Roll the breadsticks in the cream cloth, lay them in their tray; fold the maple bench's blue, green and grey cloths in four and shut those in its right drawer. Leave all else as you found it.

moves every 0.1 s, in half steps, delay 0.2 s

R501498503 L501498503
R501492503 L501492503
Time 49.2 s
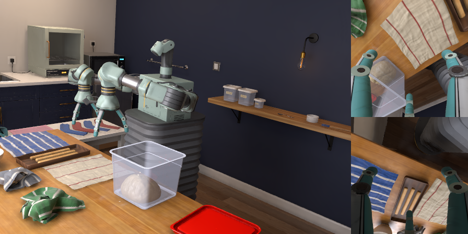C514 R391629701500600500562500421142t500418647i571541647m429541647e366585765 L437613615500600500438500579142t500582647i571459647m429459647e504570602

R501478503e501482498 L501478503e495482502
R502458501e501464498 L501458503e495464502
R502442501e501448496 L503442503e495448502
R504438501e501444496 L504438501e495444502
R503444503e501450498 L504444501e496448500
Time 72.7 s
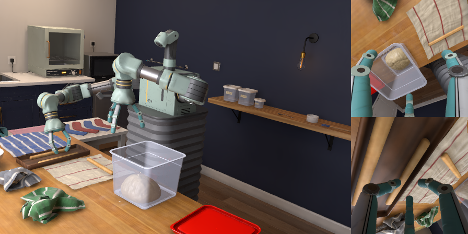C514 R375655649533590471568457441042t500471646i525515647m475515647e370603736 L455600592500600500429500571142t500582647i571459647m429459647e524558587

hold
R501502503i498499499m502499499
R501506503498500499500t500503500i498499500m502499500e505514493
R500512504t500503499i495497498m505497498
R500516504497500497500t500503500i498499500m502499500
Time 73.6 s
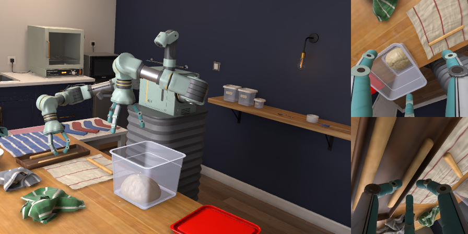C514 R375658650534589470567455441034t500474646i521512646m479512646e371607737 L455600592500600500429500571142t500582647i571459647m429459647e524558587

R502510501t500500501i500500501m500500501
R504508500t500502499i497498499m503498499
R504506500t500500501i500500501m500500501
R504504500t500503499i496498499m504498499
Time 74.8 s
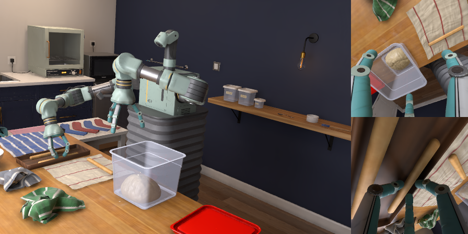C514 R375662649534589470567454441026t500479646i519510646m481510646e371608736 L455600592500600500429500571142t500582647i571459647m429459647e524558587

Rt500503499
Rt500503499i497497499m503498499
hold
hold
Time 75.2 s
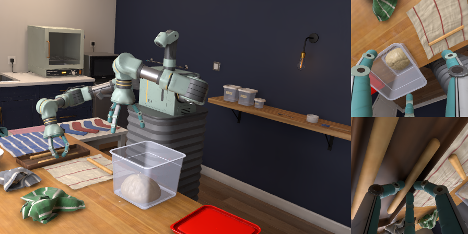C514 R375662649534589470567454441021t500480646i515510646m485510645e371608736 L455600592500600500429500571142t500582647i571459647m429459647e524558587

R501492503i497497499m502497499
R501488503
R501480503
R501474503
R500470504
R500468504
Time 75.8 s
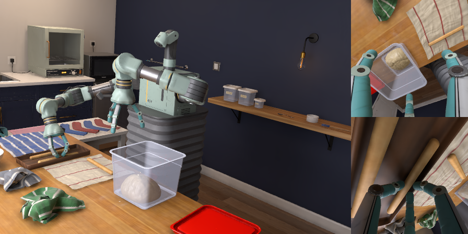C514 R375660649534589470567454441020t500479646i514509646m486509645e371607736 L455600592500600500429500571142t500582647i571459647m429459647e524558587

R500468504
R500470504
R501474503
R501478503
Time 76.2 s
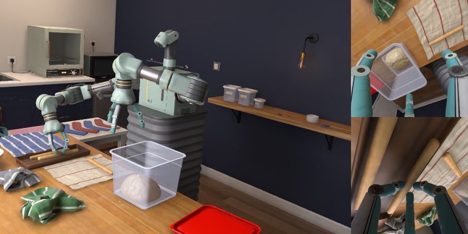C514 R375656650534589470567454441020t500479646i514509646m486509645e370605737 L455600592500600500429500571142t500582647i571459647m429459647e524558587

hold
hold
hold
hold
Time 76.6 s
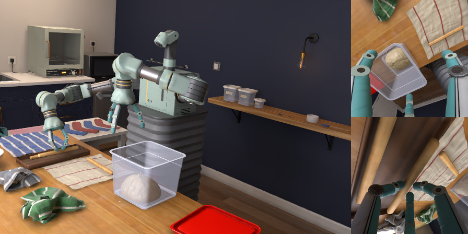C514 R375653650534589470567454441020t500479646i514509646m486509645e369604737 L455600592500600500429500571142t500582647i571459647m429459647e524558587

R506496500500496500500
R512494496500490500500
R520492493500482500500
R523490492501478503500
R528488490501472503500
